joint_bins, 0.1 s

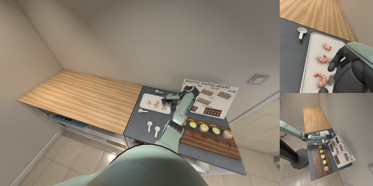R joints 21 41 63 39 -109 -75, 662 -98 63, -17 6 -98, 37 93 -1, 27, tips 22 24 128, 22 88 130, 8 52 89, -13 49 79. Torso joints 687. Base. Camera 107 21 787, 66 18 -73, 26 -96 0

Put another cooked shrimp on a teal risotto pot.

127 127 122 128 133 122 61 128 128 128 128 128 128 128 128 128 128 128 128 128 128 128 128
